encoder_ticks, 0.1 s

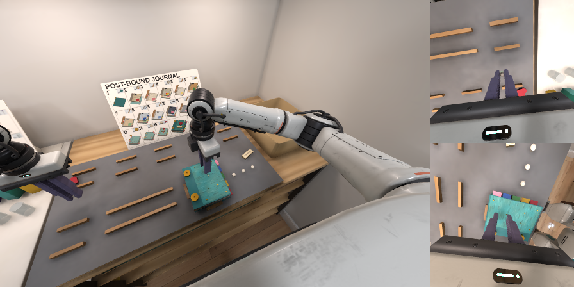R joints 67 27 -68 102 -109 103 151, 442 -100 81, 1 1 -100, -99 -12 -1, 25. L joints 78 56 -81 93 -97 89 -141, 488 328 80, 0 0 -100, -6 100 0, 13. Torso joints 357. Base. Camera 145 -28 526, 64 -24 -73, -35 -94 0
2805,2360,1269,3206,809,3219,3771,25,2932,2689,1128,3106,945,3066,448,13,357,0,0,2048

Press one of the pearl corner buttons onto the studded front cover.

2792,2458,1276,3269,828,3208,3644,25,2940,2623,1119,3124,942,3074,531,6,357,0,0,2048
